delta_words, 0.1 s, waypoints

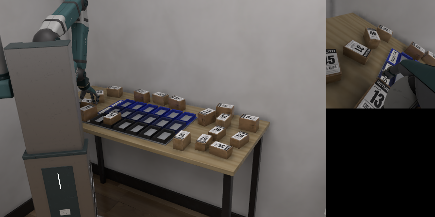R -459 759 1800, -26 96 -1, 56 16 81, 96, tips 15 -20 118, 21 111 122, 4 115 121. Base. Camera 851, -1 40 91, 100 3 0

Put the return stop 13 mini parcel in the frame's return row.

R down 9 tipaway 0t501500500i500504497m500500500 B500500501
